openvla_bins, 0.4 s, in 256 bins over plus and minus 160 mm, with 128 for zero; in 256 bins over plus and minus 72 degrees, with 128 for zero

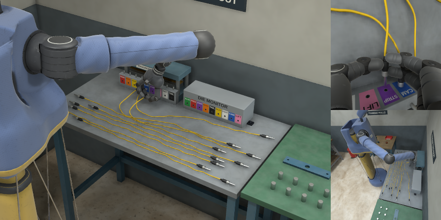R -107 -68 2633, -38 69 62, -72 -64 26, 4, tips 0 -16 158, 15 8 160, -15 14 160. Base. Camera 1414, 0 -84 -55

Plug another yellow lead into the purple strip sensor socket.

132 125 132 130 128 127 0 128 128 128 128 128 128 128 128 128 128 128 128
